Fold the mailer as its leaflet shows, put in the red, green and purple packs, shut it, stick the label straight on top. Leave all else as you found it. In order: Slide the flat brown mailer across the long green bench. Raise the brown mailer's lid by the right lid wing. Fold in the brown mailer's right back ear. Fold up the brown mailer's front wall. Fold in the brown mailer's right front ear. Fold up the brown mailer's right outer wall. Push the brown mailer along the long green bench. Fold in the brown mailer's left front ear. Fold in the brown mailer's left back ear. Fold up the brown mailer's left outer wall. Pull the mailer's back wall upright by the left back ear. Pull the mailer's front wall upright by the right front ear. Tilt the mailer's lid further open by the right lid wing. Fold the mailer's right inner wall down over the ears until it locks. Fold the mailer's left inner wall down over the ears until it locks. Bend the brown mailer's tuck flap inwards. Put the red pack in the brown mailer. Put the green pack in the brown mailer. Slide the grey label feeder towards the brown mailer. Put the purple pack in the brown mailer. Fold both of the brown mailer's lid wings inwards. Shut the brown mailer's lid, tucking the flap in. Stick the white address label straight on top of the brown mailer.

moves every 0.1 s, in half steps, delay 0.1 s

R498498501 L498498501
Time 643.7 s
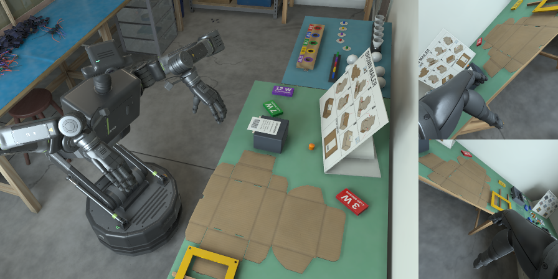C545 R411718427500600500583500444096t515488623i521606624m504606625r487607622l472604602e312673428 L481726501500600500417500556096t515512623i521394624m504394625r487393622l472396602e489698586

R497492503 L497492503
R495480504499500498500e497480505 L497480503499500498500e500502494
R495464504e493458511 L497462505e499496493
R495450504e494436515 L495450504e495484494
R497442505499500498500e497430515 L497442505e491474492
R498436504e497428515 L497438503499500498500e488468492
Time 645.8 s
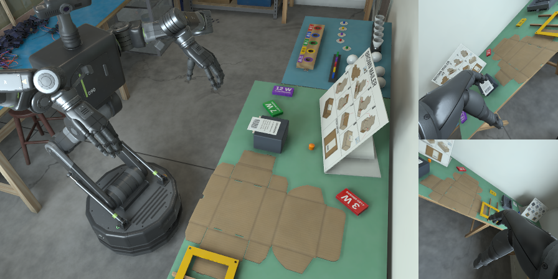C545 R410678427500600500583499444096t515488623i521606624m504606625r487607622l472604602e311623436 L481685501500600500417500556096t515512623i521394624m504394625r487393622l472396602e480672583

R501496502e504490499 Le499510493
L501498502
hold
L498494501500500500500
hold
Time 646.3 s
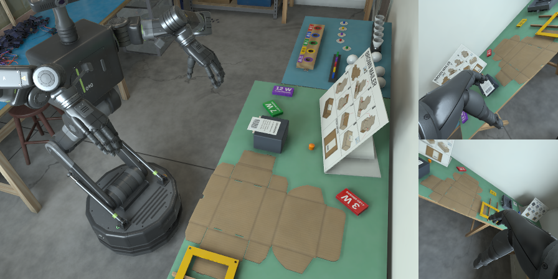C545 R411677427500600500583500444096t515488623i521606624m504606625r487607622l472604602e312619436 L482684501500600500417500556096t515512623i521394624m504394625r487393622l472396602e479673582

B501499501
B507495504
B517488510
L502500496 B528479518
B537472524
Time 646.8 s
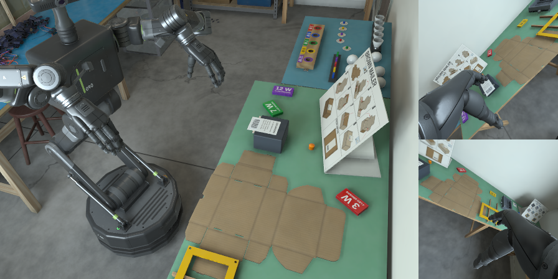C545 R413676426500600500583500445096t515488623i521606624m504606625r487607622l472604602e314619432 L482683501500600500417500555096t515512623i521394624m504394625r487393622l472396602e480673580

B545467529
B551463532
B554461534
B554461534
B552463533
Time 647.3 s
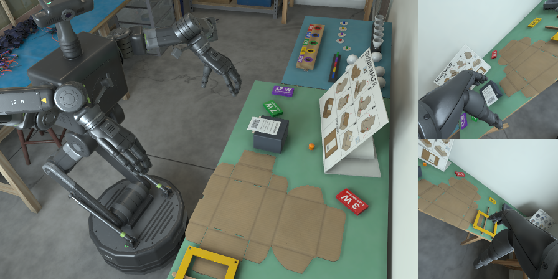C545 R435676404500600500589500454096t515488623i521606624m504606625r487607622l472604602e336619401 L497684485500600500411500546096t515512623i521394624m504394625r487393622l472396602e486673566

B547465530
B541470526
B532476521
B523483515
B511491507
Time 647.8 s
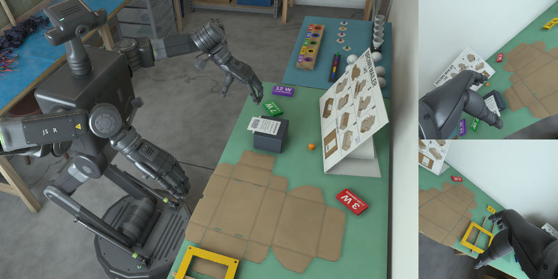C545 R460677384500600501593500463096t515488623i521606624m504606625r487607622l472604602e361619373 L513684472500600501407500537096t515512623i521394624m504394625r487393622l472396602e493673552

R495494507
hold
hold
hold
hold
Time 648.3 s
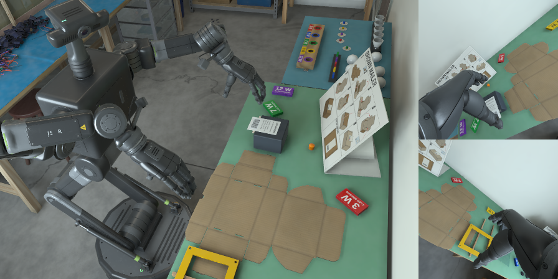C545 R462676384500600500593500464096t515488623i521606624m504606625r487607622l472604602e364619370 L514684472500600500407500536096t515512623i521394624m504394625r487393622l472396602e494673550

hold
hold
hold
hold
hold
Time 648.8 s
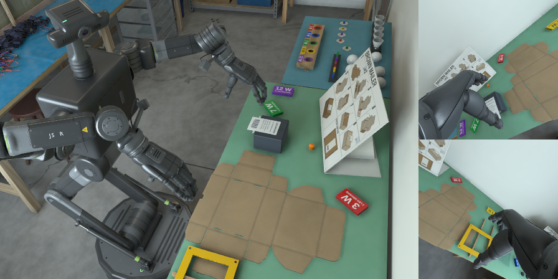C545 R463676383500600500593500464096t515488623i521606624m504606625r487607622l472604602e364619369 L515684471500600500407500536096t515512623i521394624m504394625r487393622l472396602e494673550

Li501500500r500511501l500502501
Li502500500m501500500r500542494l502524507
Li502500500m502500500r502564467l506554496
R498498501 Lr503551448l507561468
Lr502524456l504538454
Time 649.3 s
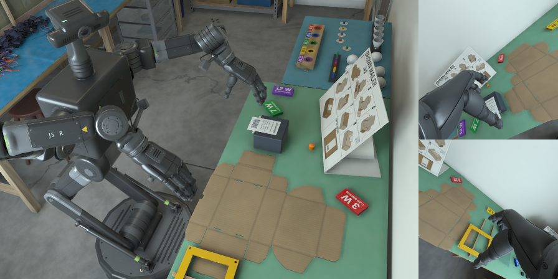C545 R463676383500600500593500464096t515488623i521606624m504606625r487607622l472604602e364619369 L514684471500600500407500536096t515512623i523395624m505394625r488437614l474422609e494673550

Lr501504479l502512463
Ll500500483
Lr500499495l501500494
Rm500498500
Ri498500500m500481499r500489501l500498501 Lr500500498
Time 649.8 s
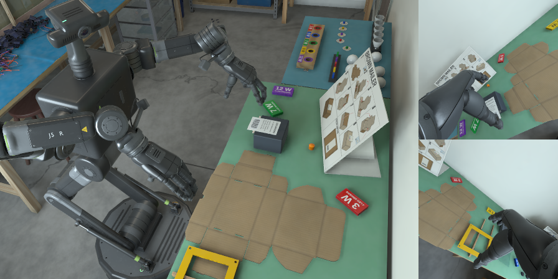C545 R463676383500600500593500464096t515488623i521606624m504606625r487607622l472604602e364619369 L514684471500600500407500536096t515512623i523394624m506394625r490461570l479461560e494673550

Ri496500500m500456485r500458494l502476507 Lr500500499
Ri495500500m502445462r502437467l506446496
Rm502458456r503449447l507439468
Ri498500500m502482468r502476456l504462454
Rr501496479l502488463
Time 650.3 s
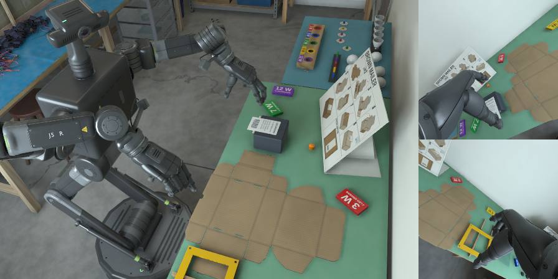C545 R463676383500600500593500464073t515488623i516605624m505548591r489543591l477550598e364619369 L514684471500600500407500536096t515512623i523394624m506394625r490460567l479461559e494673550

Rm500499494l500500483
Rm500500496r500501495l501500494
hold
R498496494502502499500
R494494484502504499500r500500499
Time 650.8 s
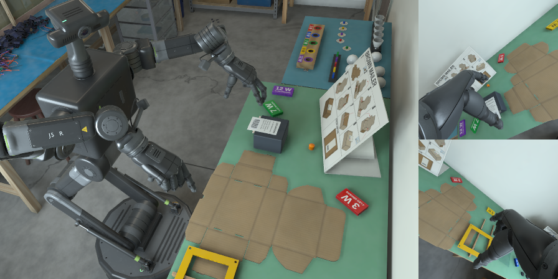C545 R463676383500600500593500464072t515488623i516605624m506544575r490540568l479539560e364619369 L514684471500600500407500536096t515512623i523394624m506394625r490460567l479461559e494673550

R491492468502508496500
R488490455503510495500
R483492443506514492500e468540472
R479494432508516491500e464552467
R474500423509518492500e460562465
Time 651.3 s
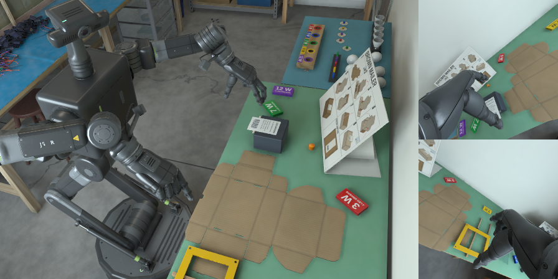C545 R461675375503600503591498458072t515488623i516605624m506544575r490540566l479539559e360624366 L514684471500600500407500536096t515512623i523394624m506394625r490460567l479461559e494673550

R470508415512520492500e459570467
R468518412512522492500e460580465
R466530413515522493500e462590464
R466544413516522494500e469598466
R468558419520520496500e476610468
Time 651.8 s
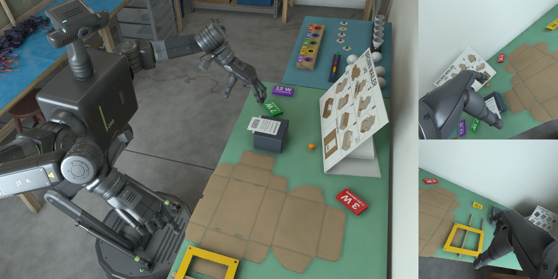C545 R454678355511599512583497444072t515488623i516605624m506544575r490540566l479539559e350641358 L514684471500600500407500536096t515512623i523394624m506394625r490460567l479461559e494673550

R473574428521520498500e488622471
R482588442524516501500
R494602458525514502500
R505610475525510505500e525628486 Le500502500
R517616489522508508500e539630493
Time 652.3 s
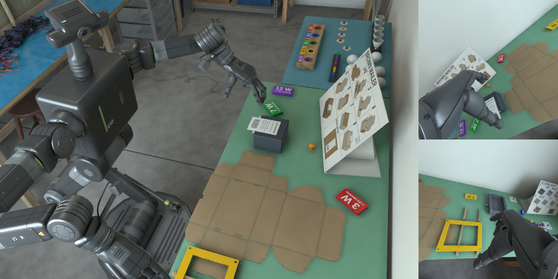C545 R449696340516595528573508433072t515488623i516605624m506544575r490540566l479539559e348670351 L514684471500600500407500536096t515512623i523394624m506394625r490460567l479461559e494673550

R533616498516504510500e555622500
R547614510510504512500e573618506
R565604521504502515500e588604512
R578592536497500515500e602592516 L500500503
R590574550492496515500e612576521
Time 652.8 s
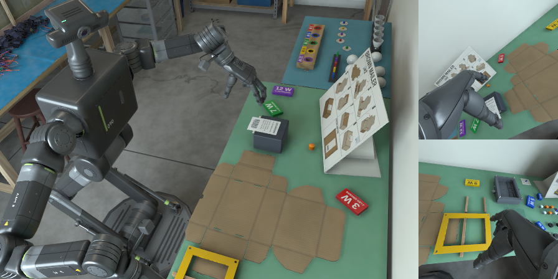C545 R457724339510591540569523431072t515488623i516606624m506544575r490540566l479539559e362699351 L514684471500600500407500536096t515512623i523394624m506394625r490460567l479461559e494673550

R596556560489494515500e617560527
R597538568486492514500e618542531
R595522572483490511500e615528534
R590508573481490508500e608518534
R584496571480490507500e601508535
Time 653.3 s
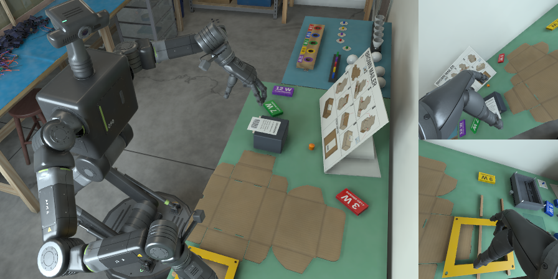C545 R479737353496594533570526433072t515488623i516606624m506544575r490540566l479539559e389712357 L515684471500600500407500536096t515512623i523394624m506394625r490460567l479461559e494673550

R575486567478490505500
R566480562480492504500
R554476554481494503500
R544476546483494501500
R533480535487496500500
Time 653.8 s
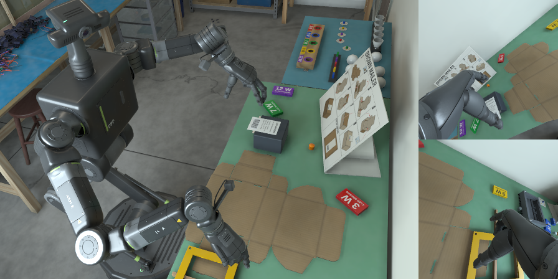C545 R497735367490598517573518435072t515488623i516606624m506544575r490540566l479539559e410712365 L515684471500600500407500536096t515512623i523394624m506394625r490460567l479461559e494673550

R522486526492496499500
R510490515494498500500
hold
hold
hold
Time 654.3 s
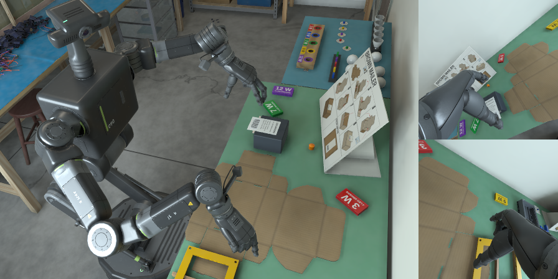C545 R502732372489599509575514435072t515488623i516606624m506544575r490540566l479539559e416710368 L515684471500600500407500536096t515512623i523394624m506394625r490460567l479461559e494673550

hold
hold
hold
R496496501
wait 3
R498506501t500504501i500497501 L507516496501502502500t500496501i501507501m500504500e498496507
R498514501t500509501i500491501 L518538493t500491501i501513501m500509500e498500510
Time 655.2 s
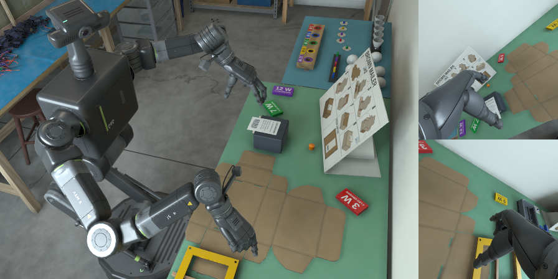C545 R502732372489599509575514436072t515488623i516606624m506544575r490540566l479539559e416710368 L515684471500600500407500536096t515512623i523394624m506394625r490460567l479461559e494673550

R498524501t500511501i500489501 L528560490501502504500t500489501i500514501m500512500e498512510
R500528503t500512500i500488500 L532572486501504504500t500487500i500512500m500512500
R500530503t500511495i500488491 L537576485502504506500t500488500i500511500m500512500
R498530501t500512489i500487485 L535578483502504506500t500487500i500511500m500512500
R497528500t500512483i500489484 L537580485502504506500t500487500i500510500m500512500
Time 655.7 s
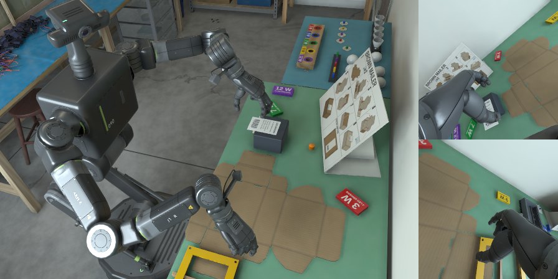C545 R502738372489599509575514436047t515504624i516588624m506544575r490540566l479539559e415712369 L521698468497600502408496538070t515496624i524414626m506410625r490460567l479461559e494677551

R498524501t500506489i500497492 L535578483501506504500t500495500i500505500m500506500
R498522501t500504492i500497496 L535580483501506504500t500497500i500503500m500505500
R498518501t499502499i500498500m500500499 L537580485501504504500t500502500m501500500
R498516501t500510498i501491497m500500497r500500497l500501498 L537578485501504504500t500491499i500506499m500505499r500500498l500499499
R498518501t500503499i500498499m500499500r500500499l500501500 L537578485501504504500t500499500i500501500m500502500r500500499l500499500
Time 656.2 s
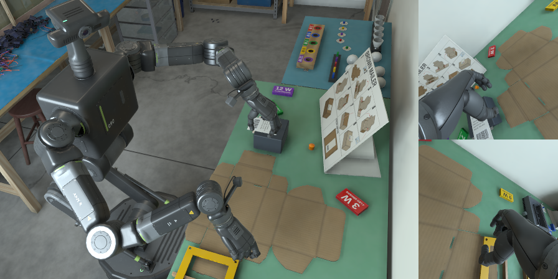C545 R502744372489599509575514436030t516516608i516577608m506544574r490540566l479539559e413715370 L530717464492600504410491542050t515486624i524423626m506421625r490460567l479461559e493686548

R498518501t501499499i500502500m500500501r500500501l500500501 L534576484501504504500t500493499i500503499m500504499
R498518501 L532576486503504503500t500501500i500497500m500500501r500500501l500500501
R498518501r500500501 L524570488503502503500
R498518501 L516564494501502502500
R498518501 L506558498
